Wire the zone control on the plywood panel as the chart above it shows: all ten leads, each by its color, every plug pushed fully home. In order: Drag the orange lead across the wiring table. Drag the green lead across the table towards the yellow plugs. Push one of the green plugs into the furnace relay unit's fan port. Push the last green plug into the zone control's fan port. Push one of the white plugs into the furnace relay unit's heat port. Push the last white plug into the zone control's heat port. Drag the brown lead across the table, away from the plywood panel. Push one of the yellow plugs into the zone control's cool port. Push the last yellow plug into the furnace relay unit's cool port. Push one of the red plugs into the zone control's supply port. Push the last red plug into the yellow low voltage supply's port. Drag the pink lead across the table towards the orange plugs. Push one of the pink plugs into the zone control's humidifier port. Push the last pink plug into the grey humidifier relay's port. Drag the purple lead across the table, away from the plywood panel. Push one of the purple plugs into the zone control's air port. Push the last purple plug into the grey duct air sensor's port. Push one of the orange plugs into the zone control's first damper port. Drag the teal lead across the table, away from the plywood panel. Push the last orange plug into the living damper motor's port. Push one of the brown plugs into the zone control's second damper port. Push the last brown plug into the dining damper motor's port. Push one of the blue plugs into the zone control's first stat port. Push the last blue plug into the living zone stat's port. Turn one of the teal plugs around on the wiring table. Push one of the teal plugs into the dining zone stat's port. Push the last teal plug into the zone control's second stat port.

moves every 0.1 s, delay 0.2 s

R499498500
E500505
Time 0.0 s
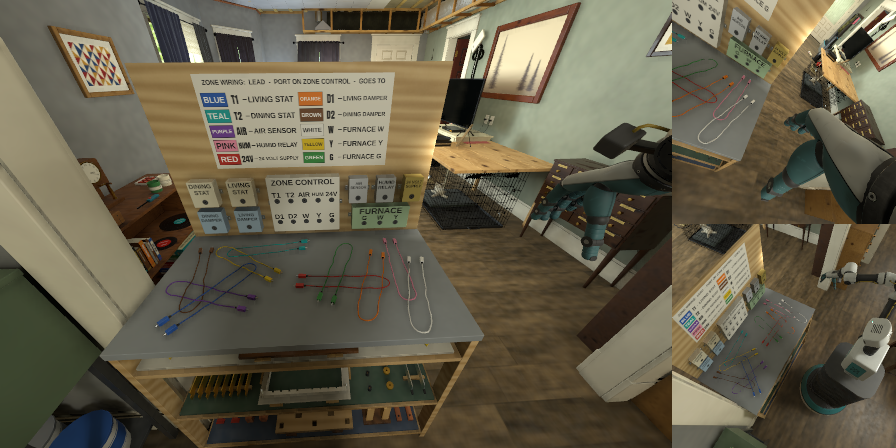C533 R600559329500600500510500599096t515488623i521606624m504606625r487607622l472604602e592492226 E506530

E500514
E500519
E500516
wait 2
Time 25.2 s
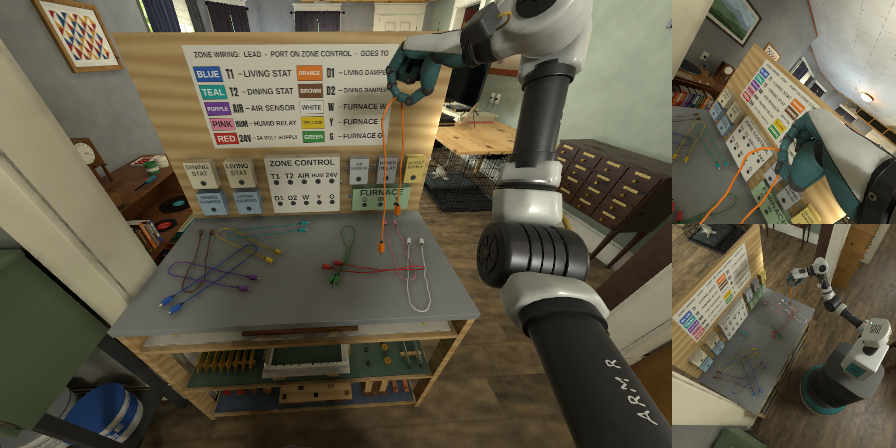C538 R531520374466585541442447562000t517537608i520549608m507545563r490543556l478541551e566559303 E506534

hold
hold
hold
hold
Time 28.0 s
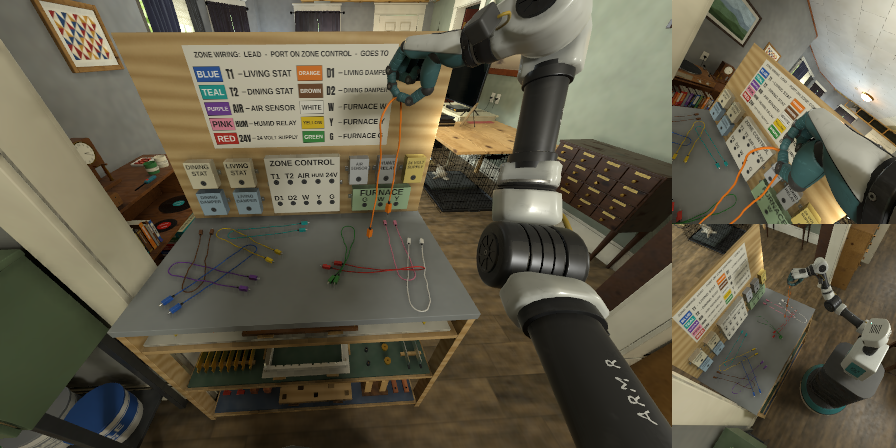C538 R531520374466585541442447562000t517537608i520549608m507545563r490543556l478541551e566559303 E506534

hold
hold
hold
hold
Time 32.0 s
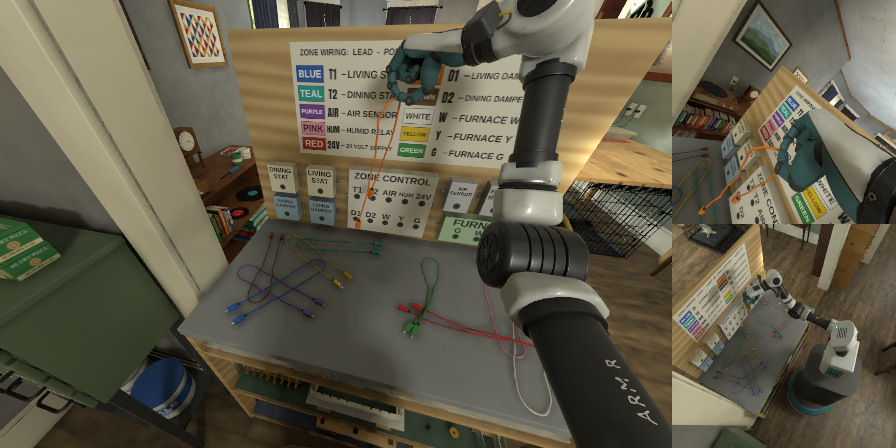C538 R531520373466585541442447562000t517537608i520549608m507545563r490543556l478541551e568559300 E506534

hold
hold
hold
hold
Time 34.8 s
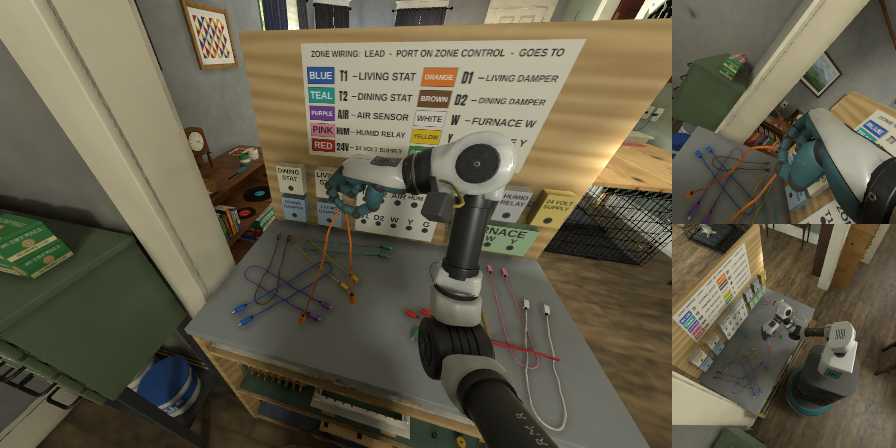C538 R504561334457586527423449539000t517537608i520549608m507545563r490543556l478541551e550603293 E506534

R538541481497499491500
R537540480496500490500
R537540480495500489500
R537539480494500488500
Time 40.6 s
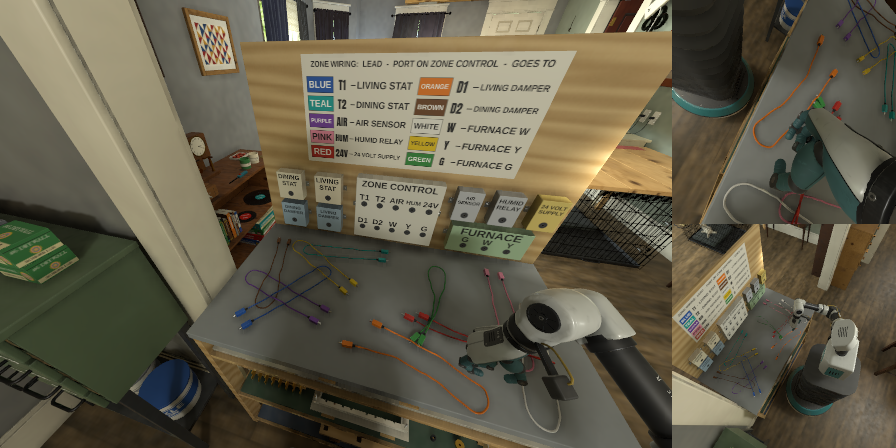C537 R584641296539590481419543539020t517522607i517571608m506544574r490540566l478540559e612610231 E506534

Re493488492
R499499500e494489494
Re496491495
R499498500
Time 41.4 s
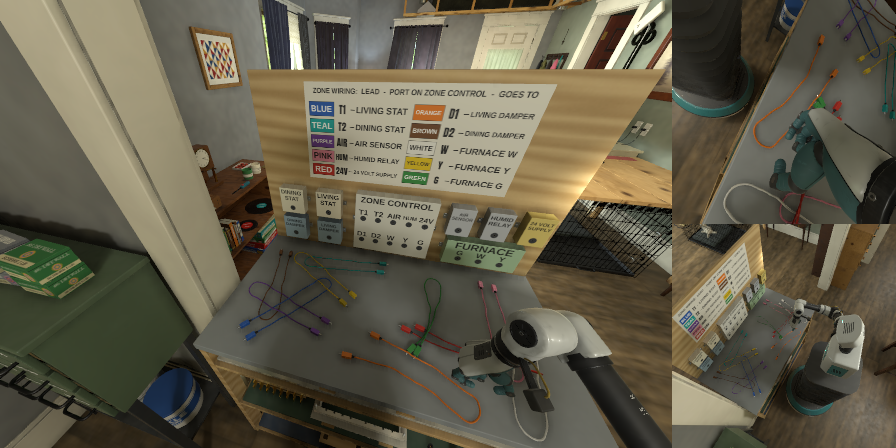C536 R585653299539590482418543539020t517522607i517571608m506544574r490540566l478540559e607615230 E506534

hold
B500500502
B500500511
B500500526
B500500543
B500500557
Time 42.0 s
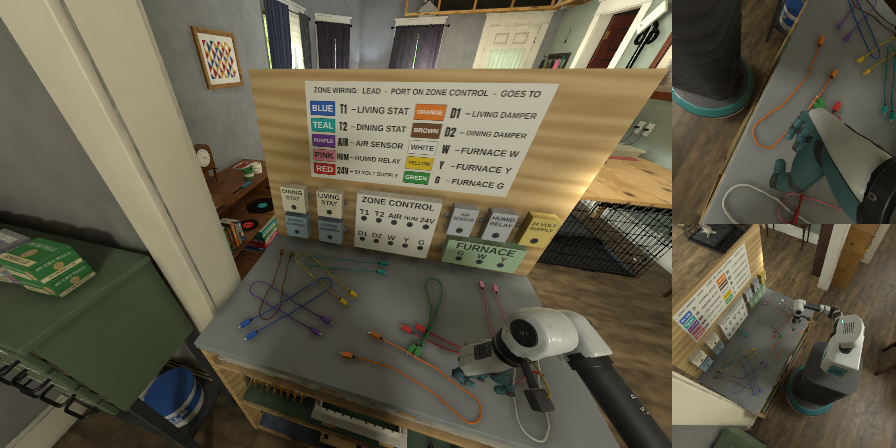C536 R585652299539590482418543539020t517522607i517571608m506544574r490540566l478540559e607615230 E506534

B500500566
B500500570
B500500566
B500500560
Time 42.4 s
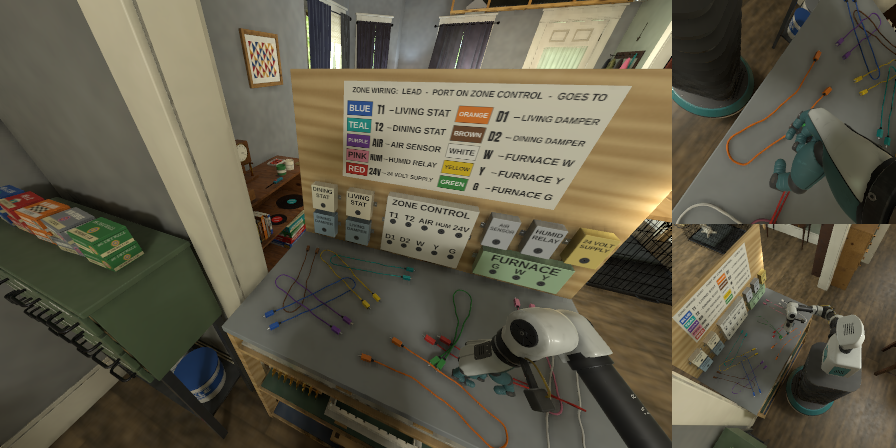C536 R584652299539590482418543539020t517522607i517571608m506544574r490540566l478540559e607615230 E506534

B500500546
B500500530
hold
hold
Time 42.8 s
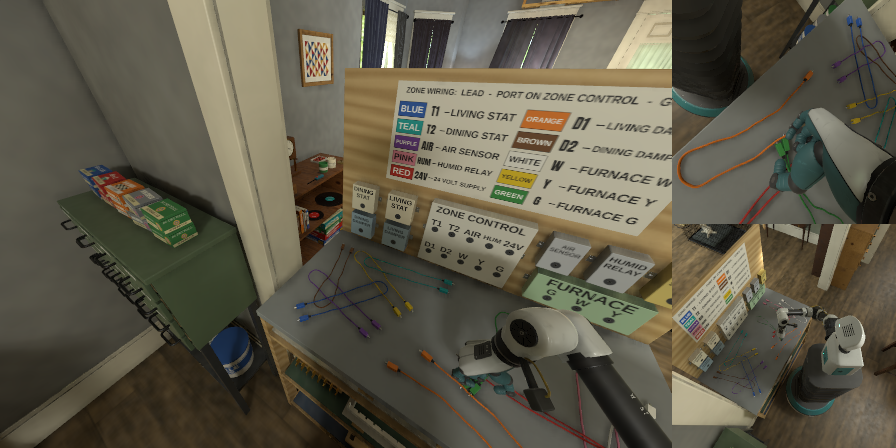C536 R584652299539590481418543538020t517522607i517571608m506544574r490540566l478540559e607615229 E506534

hold
hold
hold
hold
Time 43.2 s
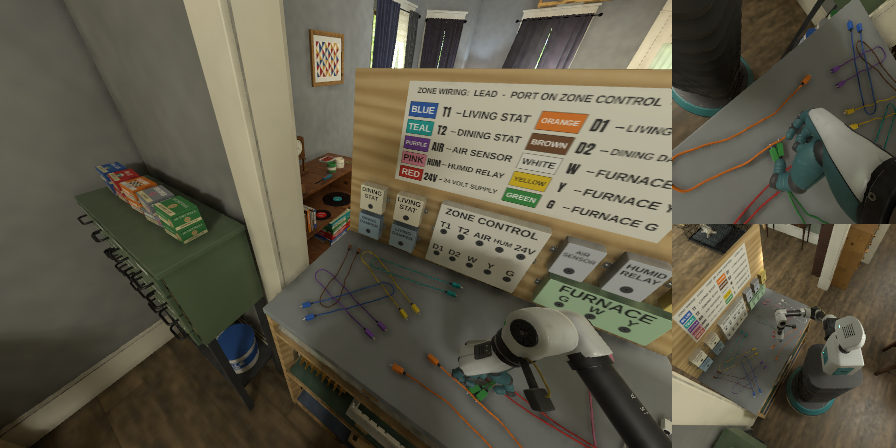C536 R585652299539590482418543539020t517522607i517571608m506544574r490540566l478540559e607615230 E506534

E488502
E461505
E427509
E397512
E381514
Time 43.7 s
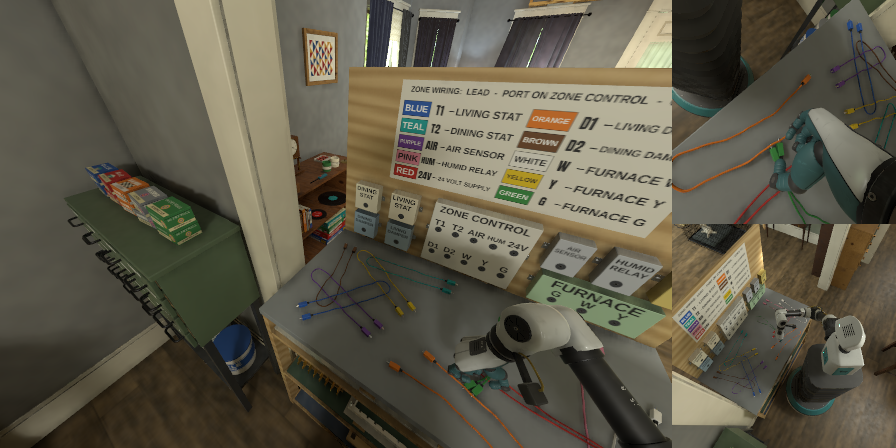C536 R581652302540590483417543535020t517522607i517571608m506544574r490540566l478540559e607615234 E503535

E385513
E409511
hold
hold
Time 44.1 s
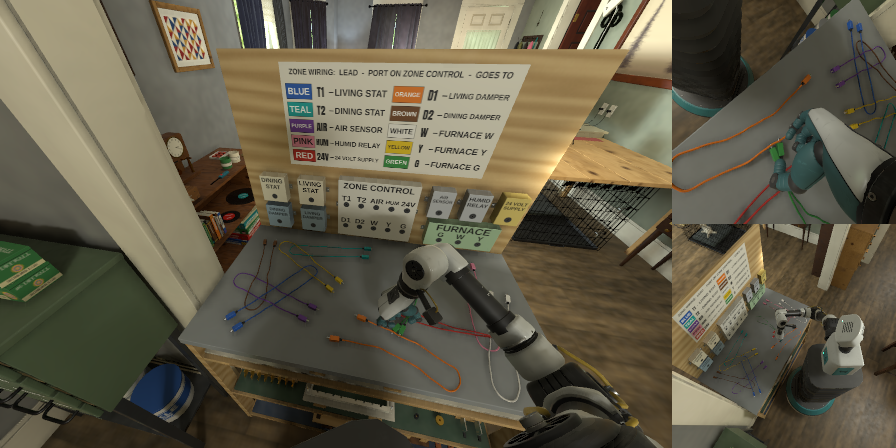C539 R541651329543590502410543496020t517522607i517571608m506544574r490540566l478540559e593613279 E478538

hold
hold
hold
hold
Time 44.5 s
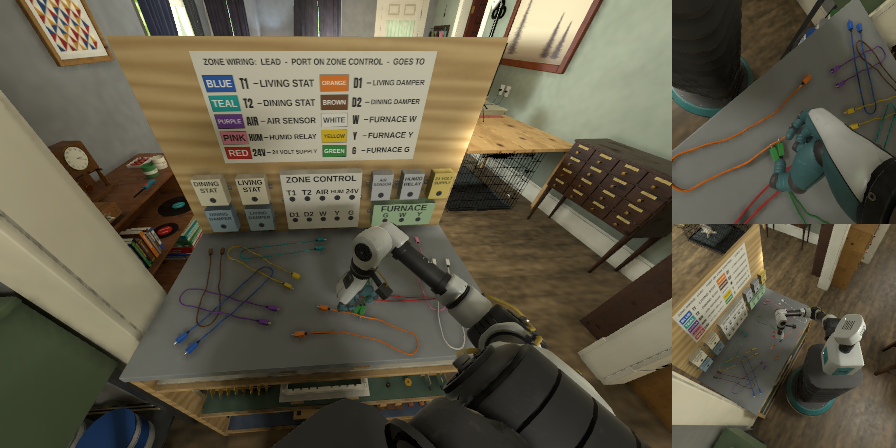C540 R520650335542590510412543479020t517522607i517571608m506544574r490540566l478540559e581613295 E467539

hold
R499499510501505501500t500501500i500499500
R500500522502511502500t500504499i501496499m500500499r500500499l501500499
R501501533502516504500t500502499i500498499m499500500r500501500l501500500
R501502538503518505500t500506498i501495498m500500498r500500498l501500498
R502501540503519505500t500500501i500501501m500500501r500500501l500499501
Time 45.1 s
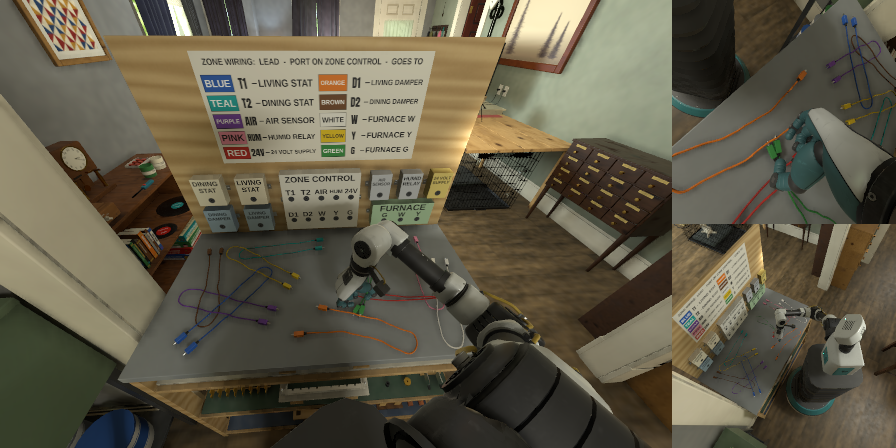C540 R520650339541591508411542485018t517523606i517570607m506544574r490540566l478540559e581612297 E467539

R502501540504519505500t500499501
R503500540504519505500l500500501
R503501539504519505500
R504500539504519506500
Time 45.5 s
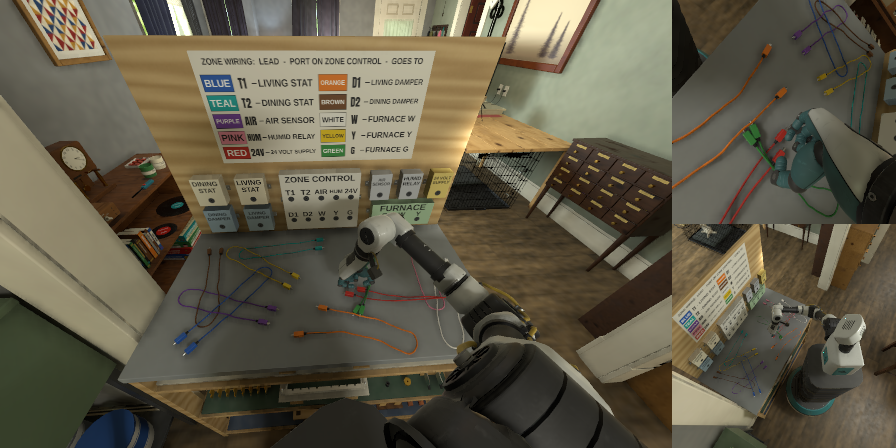C541 R521651353537593502407537509015t517526606i517569607m506543574r490540566l479539559e580610300 E467539

R505501539504519506500
R505500538504519506500
R505500538504519506500
R506500537504519506500
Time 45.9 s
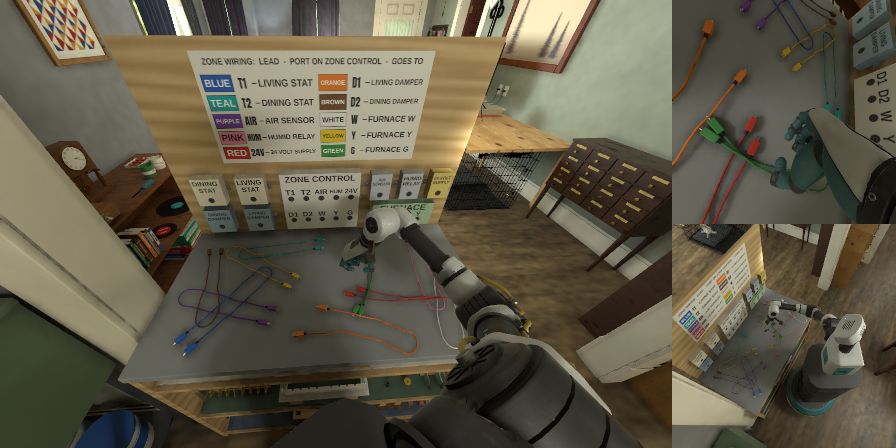C541 R523652369530595497410529533017t517525606i517569608m506544574r490540566l479539559e577609304 E467539

R507500537504519506500
R507500536504519506500
R507500536504519506500
R508499536504519506500
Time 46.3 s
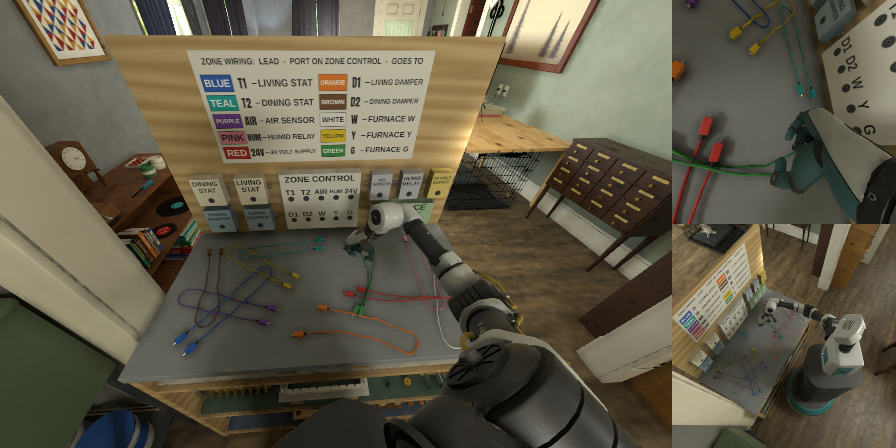C541 R525653383521598495420520556017t517525606i517569608m506544574r490540566l479539559e574608307 E467539

R508499535504519506500
R508499535504519507500
R508500534505519507500
R508501532505517506500
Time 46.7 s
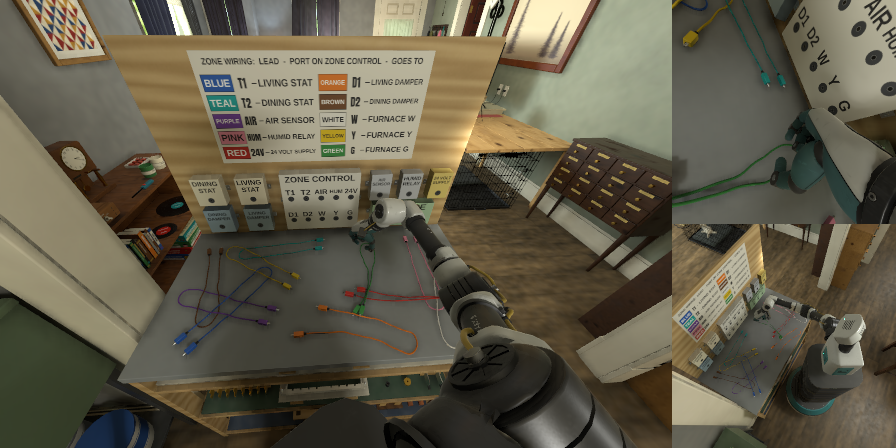C541 R528654397511599495435511575017t517525606i517569608m506544574r490540566l479539559e570606311 E467539

R506503528504515504500
R504503522503512503500
R503503516502509502500
R502501508502506501500
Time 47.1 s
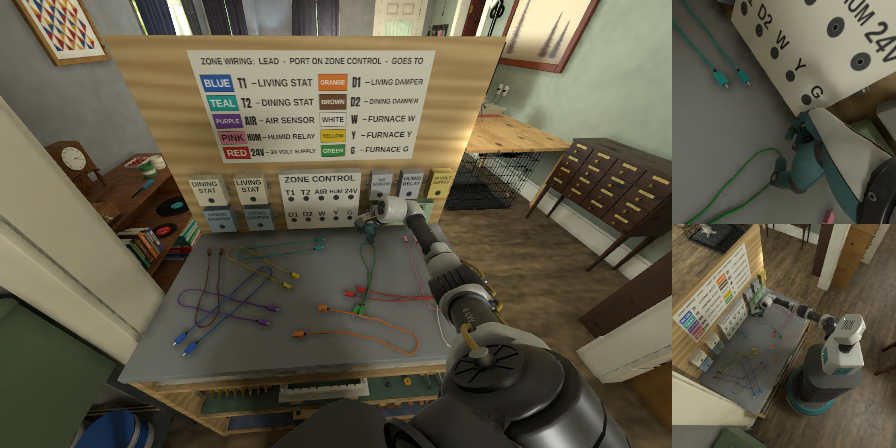C541 R530655410502600498453503588017t517525606i517569608m506544574r490540566l479539559e565604315 E467539

hold
hold
hold
hold
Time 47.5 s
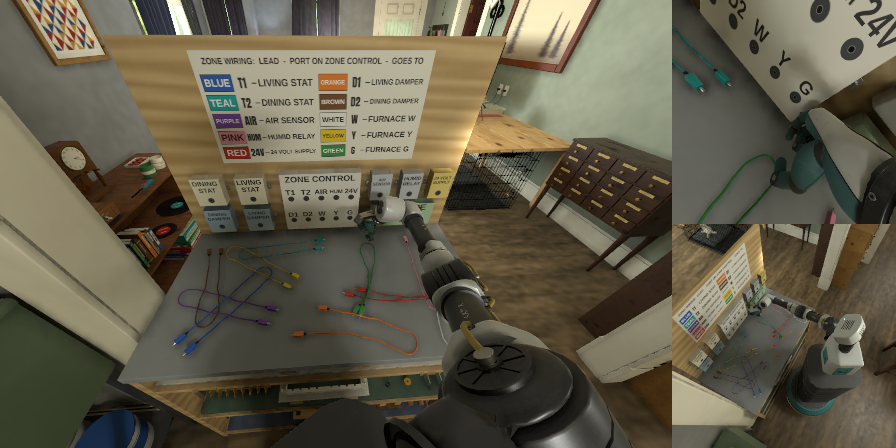C541 R531656415500600500461500592017t517525606i517569608m506544574r490540566l479539559e562603317 E467539

hold
hold
R499497498
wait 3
R501505498t500502499i500498499
R502512498t501507498i501493497m500500498r500500498l500500498
R502517497500499501500t500503499i500497499m500500499r500500499l500499500
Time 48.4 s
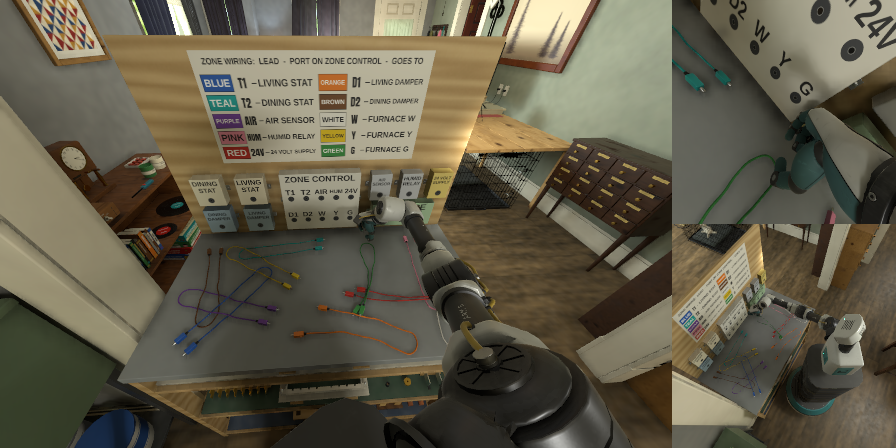C541 R531656415500600500461500592017t517525606i517569608m506544574r490540566l479539559e562604317 E467539

R502517498t501508498i501493498m500500498r500500498l500500498
R501516498t500499501i500499501m500500501r500500501l500500501
R500515499t500504499i501495499m500500499r500500499l500501499
R499513498t499496502i499504502m500500502r500500501l500500501
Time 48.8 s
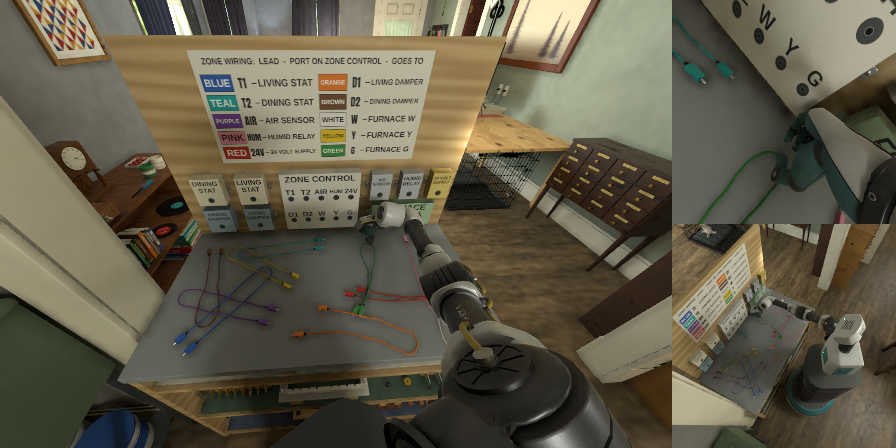C541 R532662414499600500460500592009t518530605i518564606m506543573r490540565l479539559e561605317 E467539

R499511498t500497501r500500501
R500508498
R500506498
R500504498
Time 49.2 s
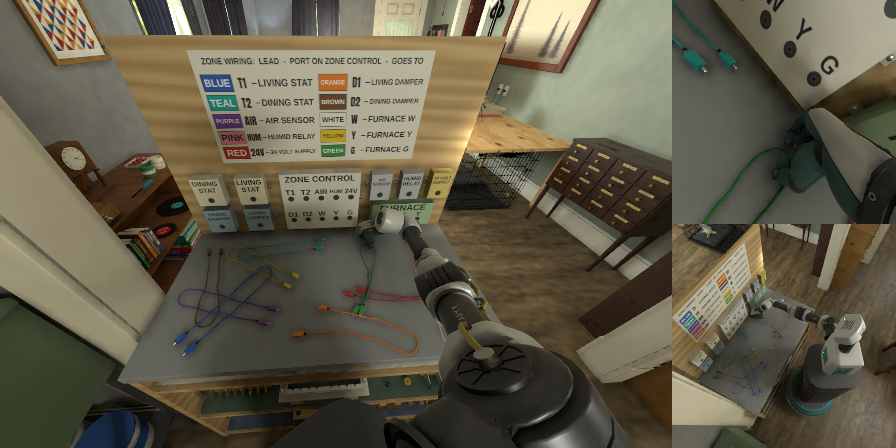C541 R532668414499600500460500592010t517529606i518565607m506543574r490540565l478539559e558605317 E467539

hold
R500503498499500499500t500499501
hold
hold
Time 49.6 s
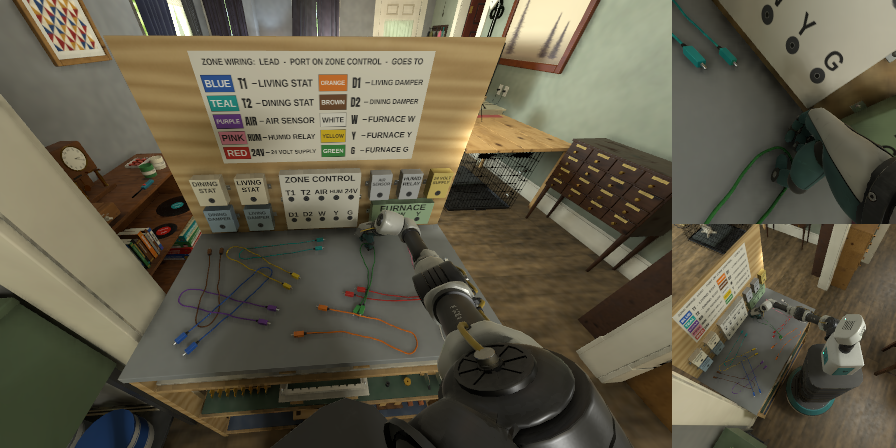C540 R532669415499600501460499592011t517528606i518566607m506543575r490540566l478539559e557605318 E467539

Ri500501502
Rt500504501i500496502
Ri500496501
Rt500504500i500496500
Rt500503500i501495500
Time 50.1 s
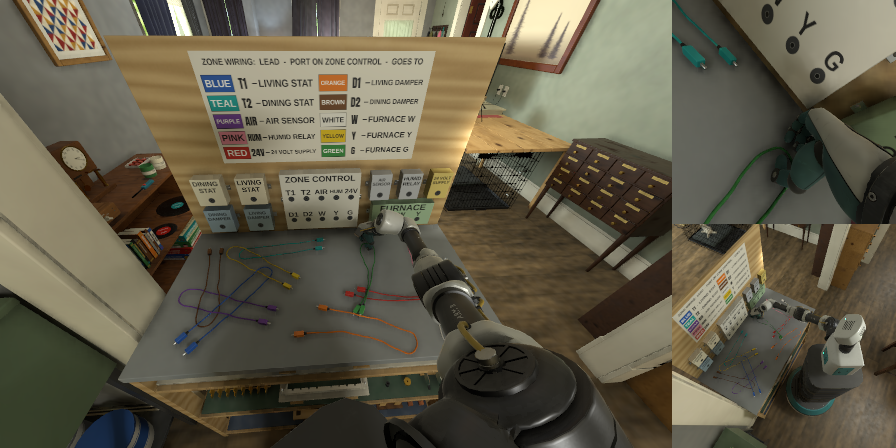C540 R532669415500600500460500592011t518528606i518565607m506543575r490540566l478539559e557605318 E467539

R500503496
Rt500498501i500496501
Rt500496500i500496501
Ri500496501
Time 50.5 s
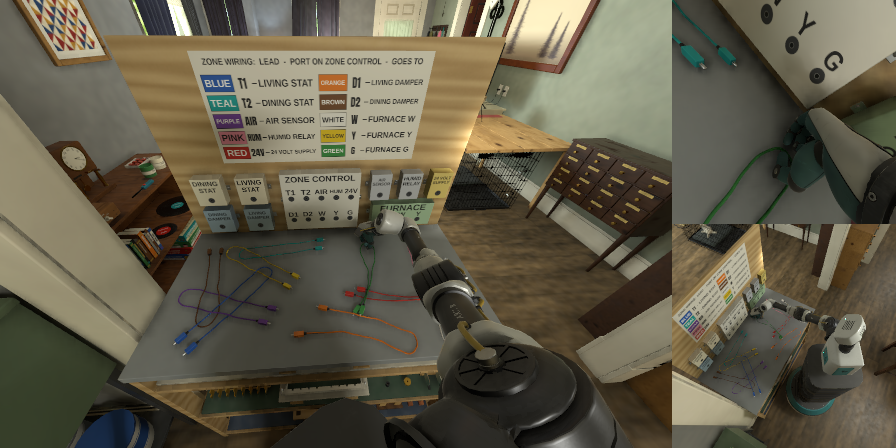C540 R532669415500600500461500592003t517533606i519559607m506543575r490540566l478539559e557605318 E467539

Ri500496501
Ri500496501
Ri500496501
Ri500500501
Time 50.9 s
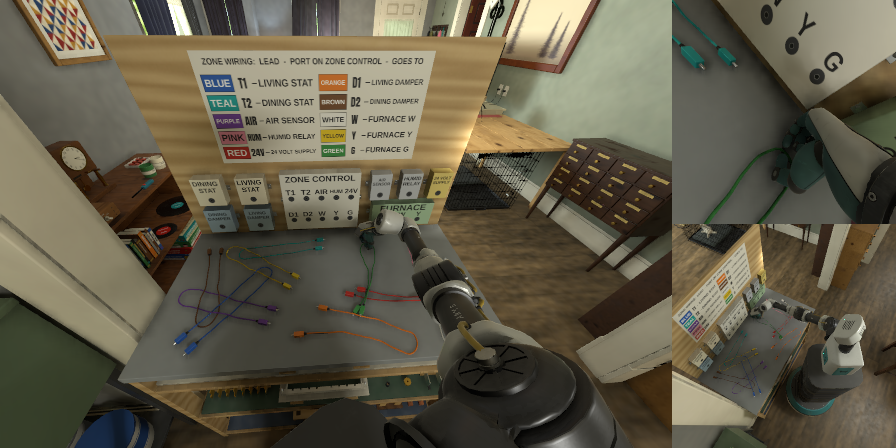C541 R532669415499600500461499592005t517529606i519556607m506543575r490540566l478539559e557605318 E467539

Rt501508498i501494497m500500498r500500499l501500499
Rt502515494i503488492m500500497r500500497l501500497
Rt502519491i503485490m500500497
Rt502516492i503487492m500500497r500500497l501500497
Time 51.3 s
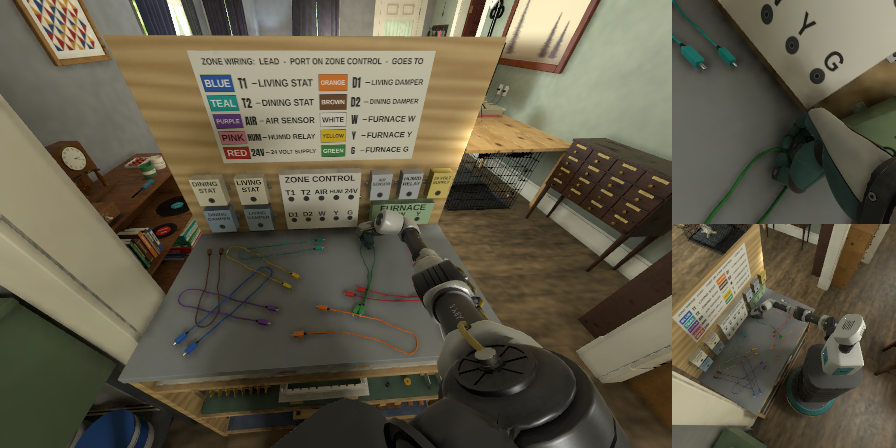C541 R532670415500600500461500592000t518534605i520551605m506543573r490540565l479539559e557605318 E467539

Rt502516491i503486491m500500497r500500497
Rt502517491i503485491m500500497r500500497l500501498
R500498497t502517490i503484490m500500497r500500497l500500498
R500491497t502518489i504484489m500500497r500500497l500500498
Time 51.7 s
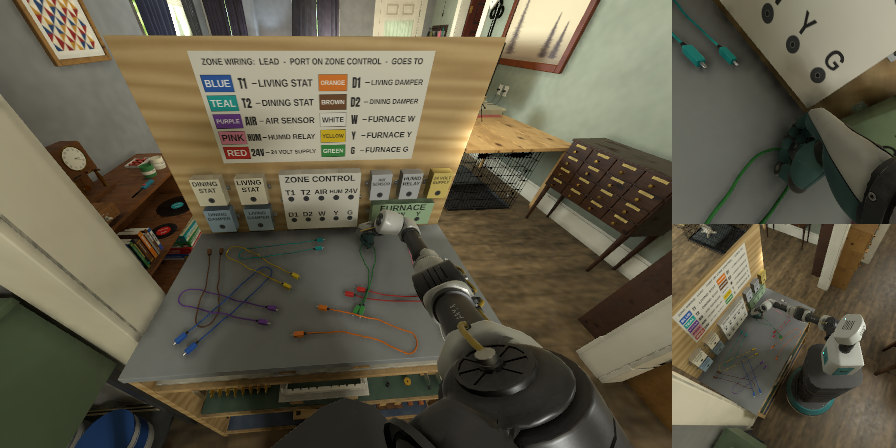C540 R532670415500600500460500592000t518536605i520550606m507543569r490540561l479539555e557605318 E467539

R500483496499499500500t502519488i504483487m500500497l500501498
R501475495500498501500t502520487m500500497r500501498
R501468489499496501500i504483486l500501499
R500461481497493501500m500501498r499501499l500501499
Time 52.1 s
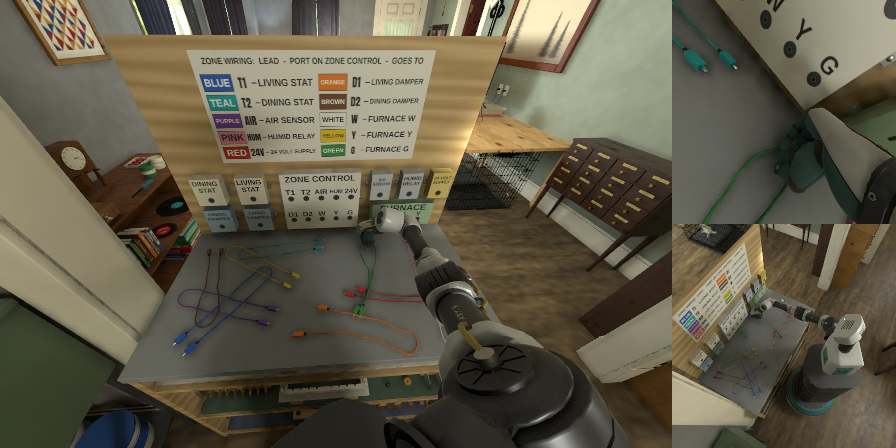C541 R532666414500600499460501592000t518536606i520549607m507544565r491540558l479540552e559605317 E467539

R499455473495491501500r499501499
R498452467495489501500m500501499l500501499
R497451464495488500500r500502499
R496450463495487500500
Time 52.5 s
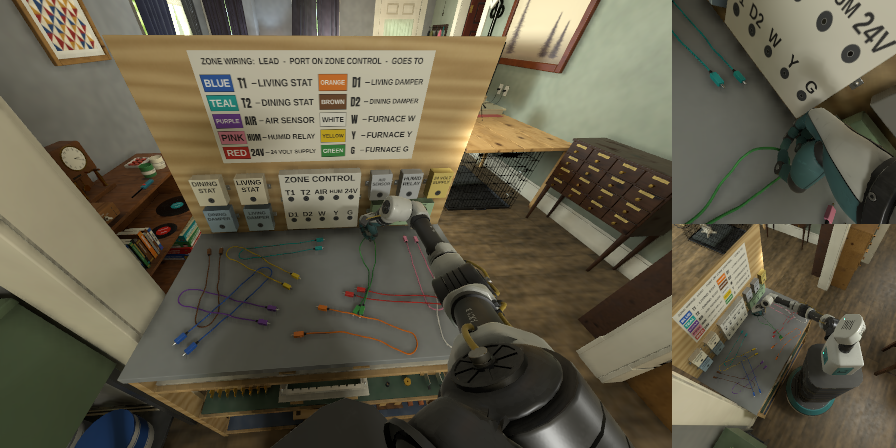C541 R532652407499600496452503588000t518537607i520549607m507544563r490541557l478541551e567604314 E467539

R495450463494488499500
R495451463495488499500
R495450464495487499500t502520487
R496450464496487499500
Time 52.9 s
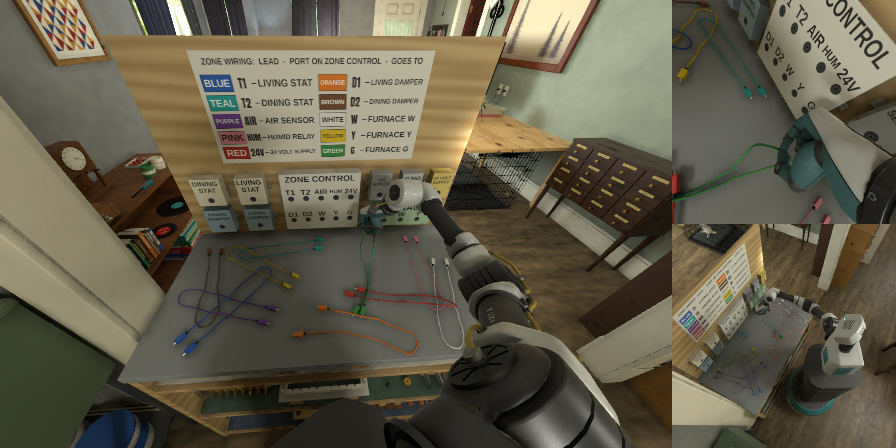C541 R531634393501599490439509578000t518537607i520549607m507545563r490543556l478542551e578598311 E467539

R496448465497487499500
R495447466498487499500i504482486
R496446469499488499500
R496443471500489499500
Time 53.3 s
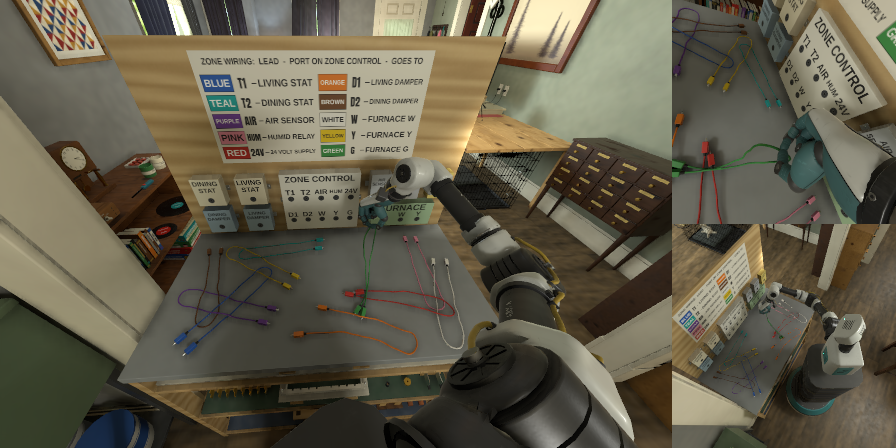C541 R529616380505599487427513567000t518537607i520549607m507545563r490543556l478542551e586589311 E467539

R497442476502490500500t502521486
R498441482504491502500
R499439489506492504500
R500439495507493505500i504482485
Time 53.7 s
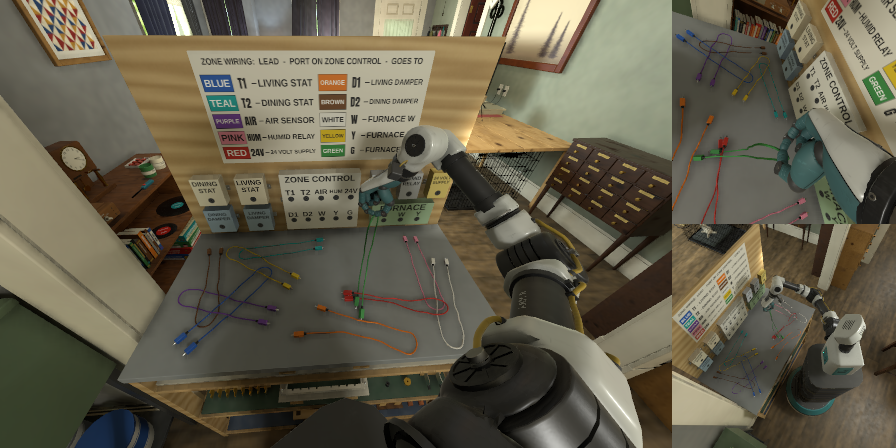C541 R528595370507599489418512556000t518536607i520548608m507545563r490543556l478542551e590580312 E467539

R501439500509493506500
R501439503510493507500
R502439505512492508500
R502441507512491509500
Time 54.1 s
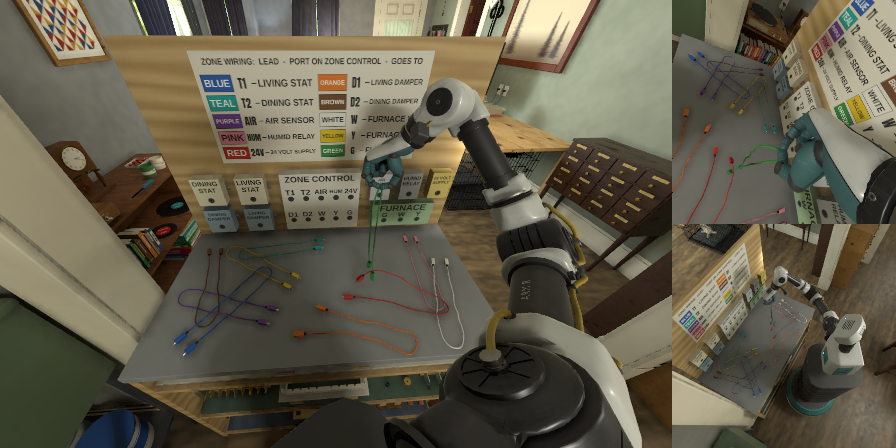C541 R529573369501600500412501548000t518537607i520549608m507545563r490543556l478542551e589574315 E467539

R503446507512491508500
R502455506511492507500
R501468504508494505500
R500483501
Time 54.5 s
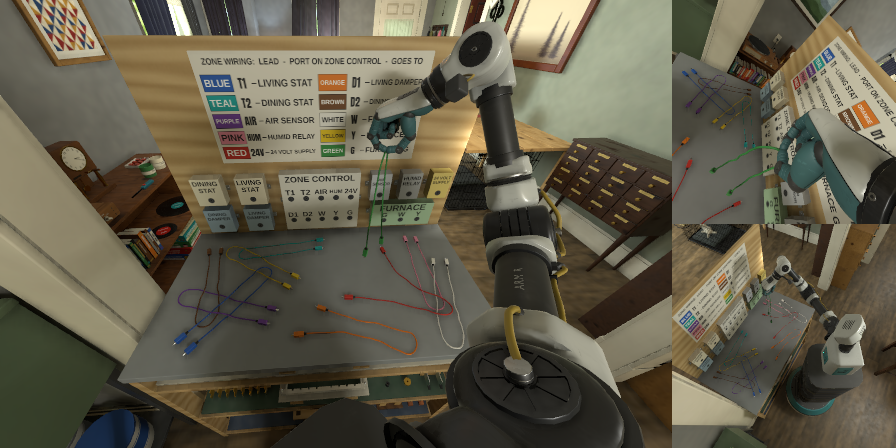C541 R529551373489598515408484537000t518537607i520549608m507545563r490543556l478542551e582570321 E467539

hold
hold
hold
hold
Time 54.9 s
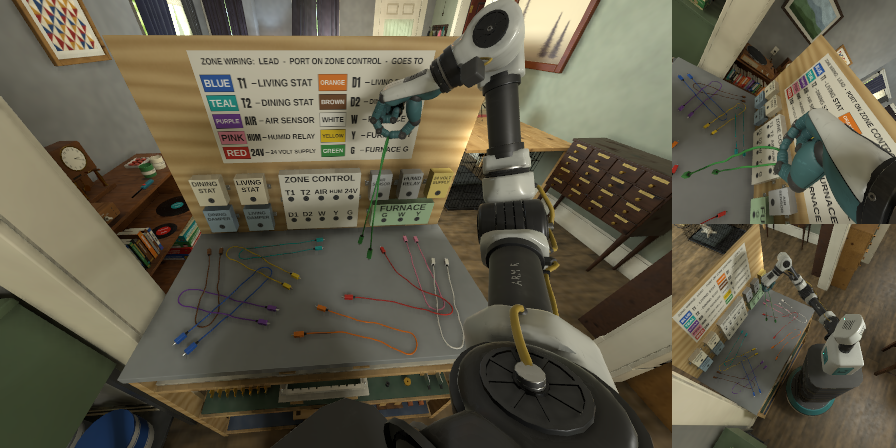C541 R530546374485597519408479532000t518537607i520549608m507545563r490543556l478542551e579568323 E467539

hold
hold
hold
hold
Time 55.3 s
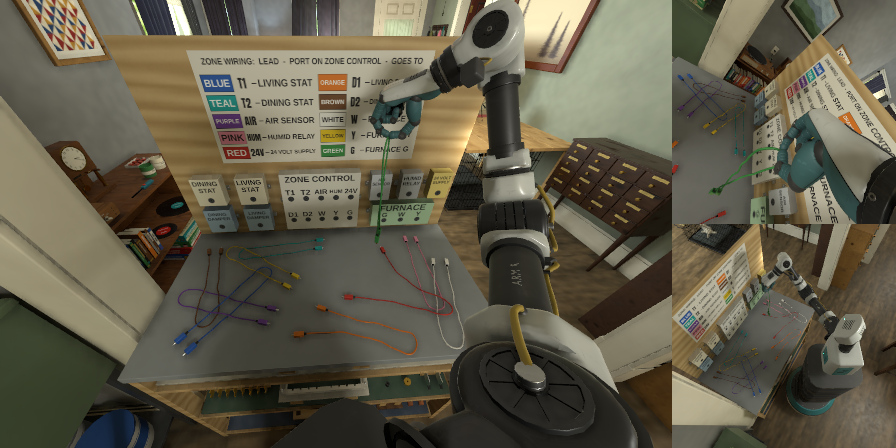C541 R530546374485597519408479532000t518537607i520549608m507545563r490543556l478542551e579568323 E467539

hold
hold
hold
hold
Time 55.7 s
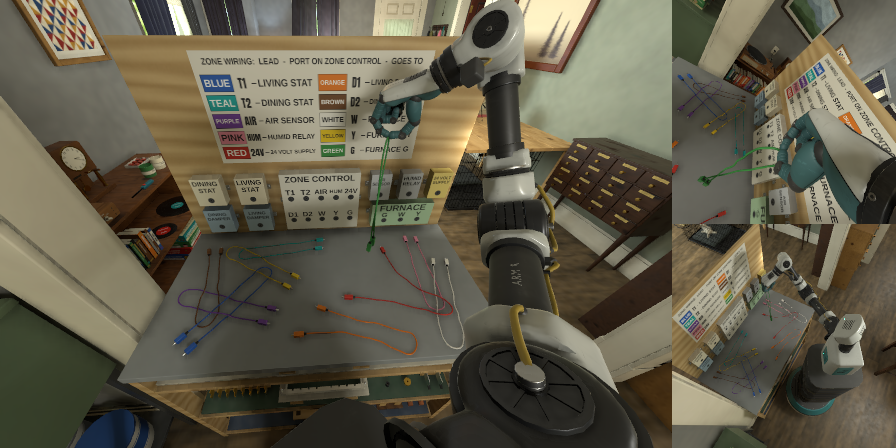C541 R530546374485597519408479532000t518537607i520549608m507545563r490543556l478542551e579568323 E467539

hold
hold
hold
hold
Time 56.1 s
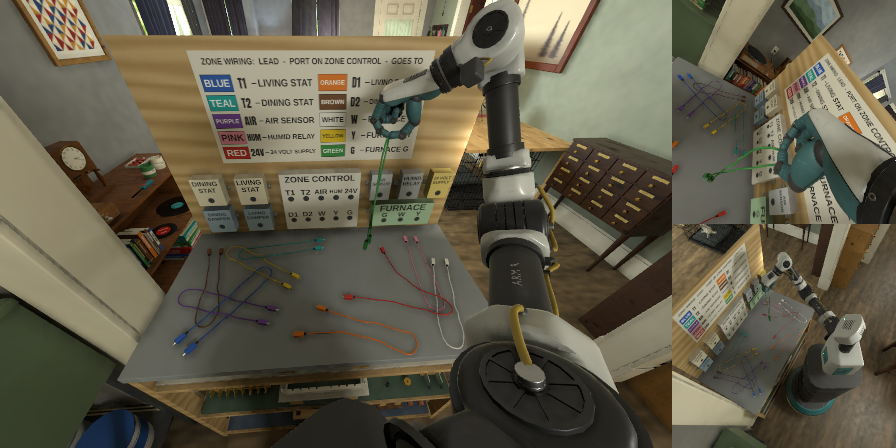C541 R530546374485597519408479532000t518537607i520549608m507545563r490543556l478542551e579568323 E467539

hold
hold
hold
hold
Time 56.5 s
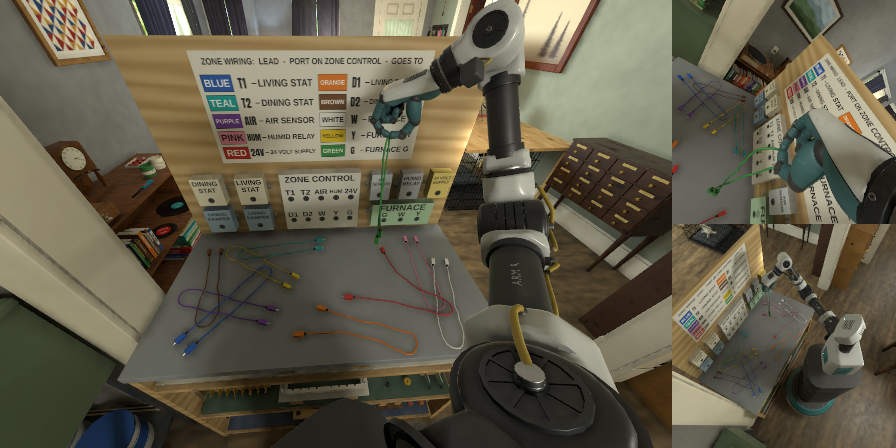C541 R530546374485597519408479532000t518537607i520549608m507545563r490543556l478542551e579568323 E467539

hold
hold
hold
hold
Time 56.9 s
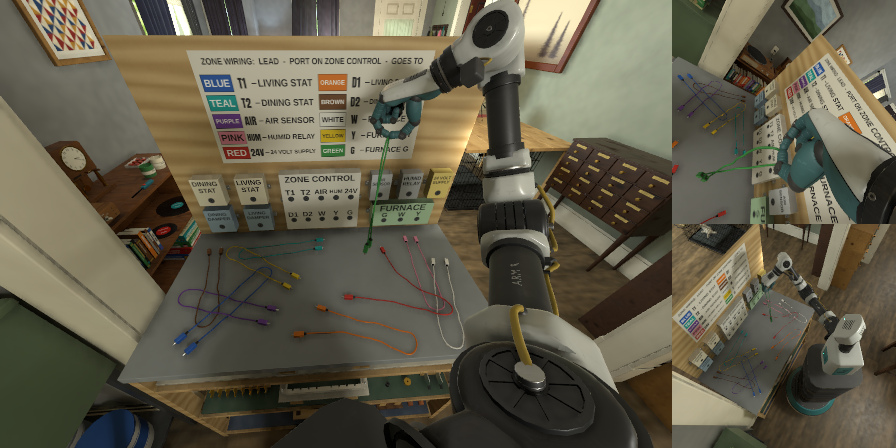C541 R530546374485597519408479532000t518537607i520549608m507545563r490543556l478542551e579568323 E467539

hold
hold
hold
hold
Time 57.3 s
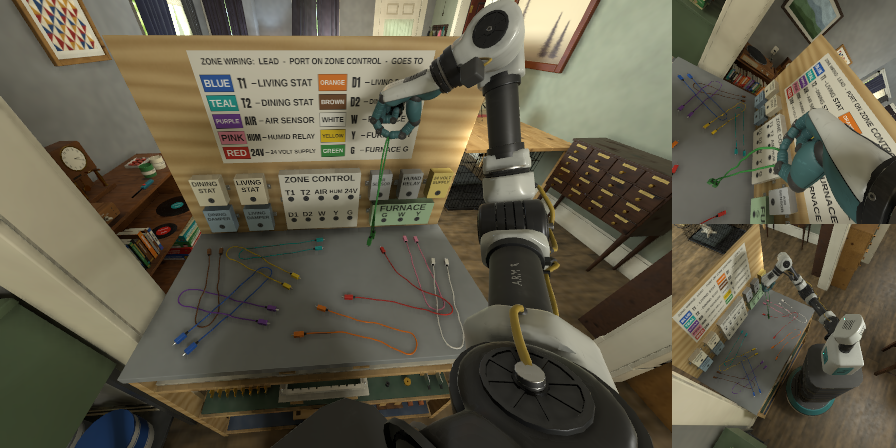C541 R530546374485597519408479532000t518537607i520549608m507545563r490543556l478542551e579568323 E467539

hold
hold
hold
hold
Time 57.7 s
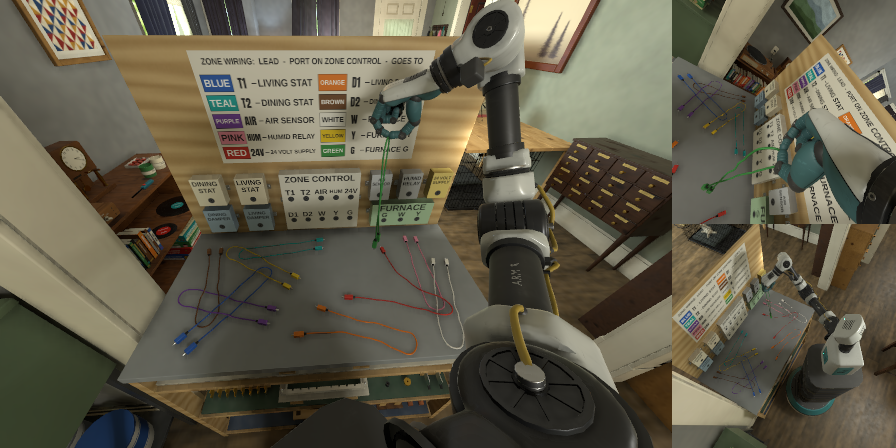C541 R530546374485597519408479532000t518537607i520549608m507545563r490543556l478542551e579568323 E467539

hold
hold
hold
hold
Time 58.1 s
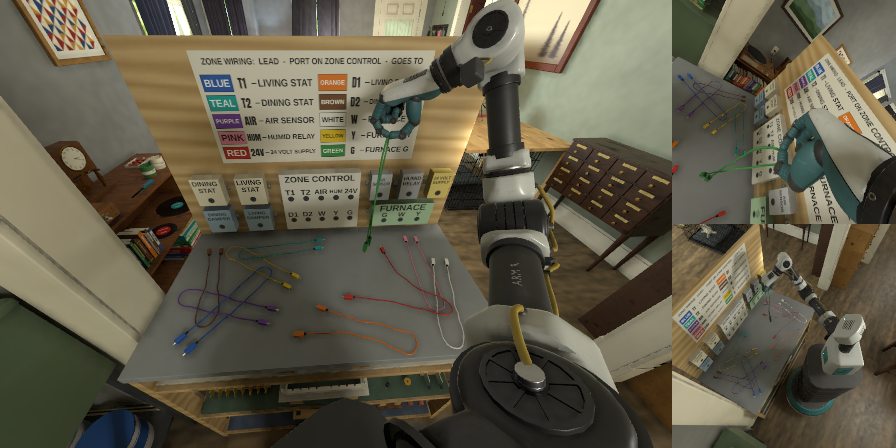C541 R530546374485597519408479532000t518537607i520549608m507545563r490543556l478542551e579568323 E467539

hold
hold
hold
hold
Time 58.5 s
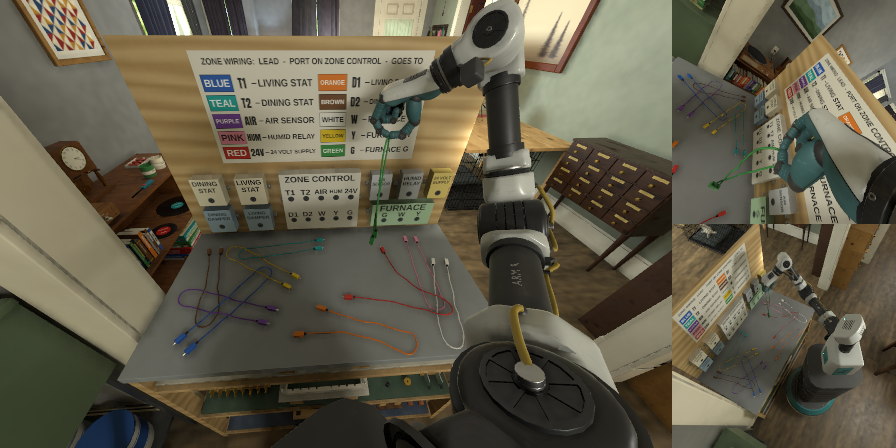C541 R530546374485597519408479532000t518537607i520549608m507545563r490543556l478542551e579568323 E467539

hold
hold
hold
hold
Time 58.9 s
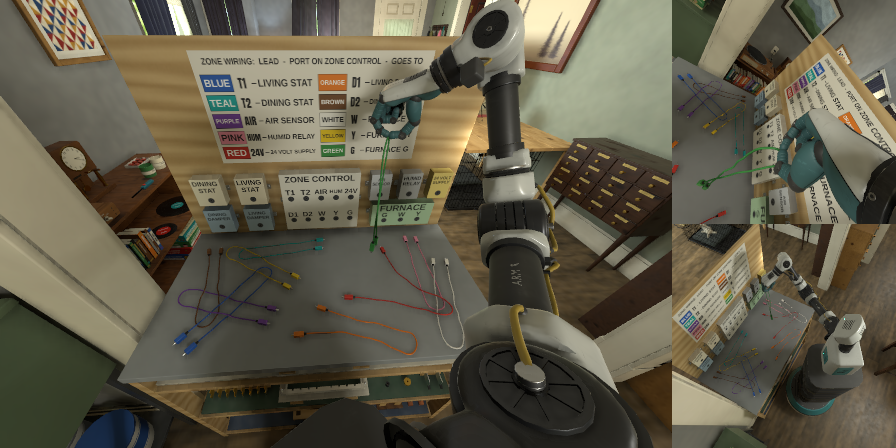C541 R530546374485597519408479532000t518537607i520549608m507545563r490543556l478542551e579568323 E467539

hold
hold
hold
hold
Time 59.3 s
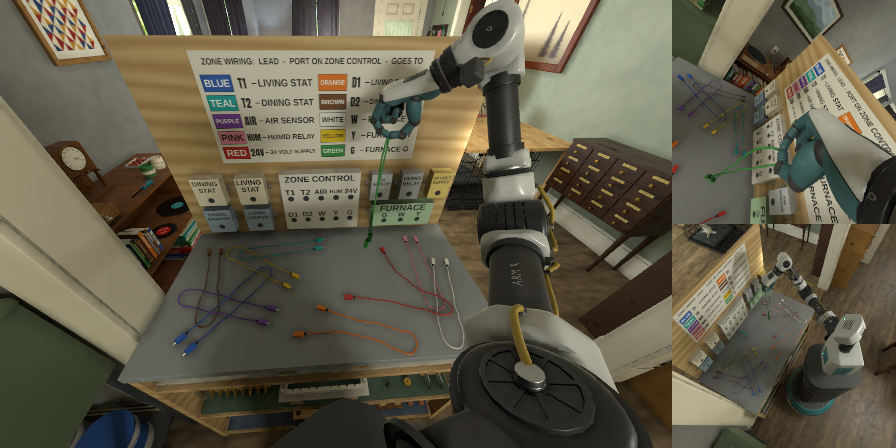C541 R530546374485597519408479532000t518537607i520549608m507545563r490543556l478542551e579568323 E467539

hold
hold
hold
hold
